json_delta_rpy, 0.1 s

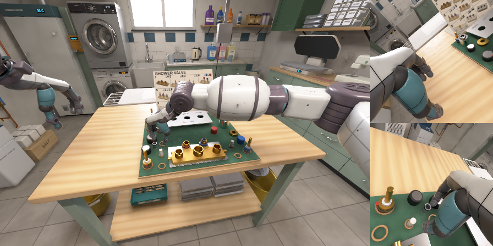R 735 16 77, 0 1 -100, 64 76 0, 24, tips 21 28 153, 23 89 155, 9 54 92. L 721 318 236, 1 0 -100, -98 18 -1, 75, tips 21 -11 154, 30 -105 155, 6 -106 154. Base. Head -10 33. Camera 238 -15 478, 83 -14 -54, -17 -99 0

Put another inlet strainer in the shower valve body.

{"right": {"position": {"x": 3.3, "y": 5.5, "z": -3.5}, "rotation": {"roll": 0.0, "pitch": 0.0, "yaw": 3.6}}}
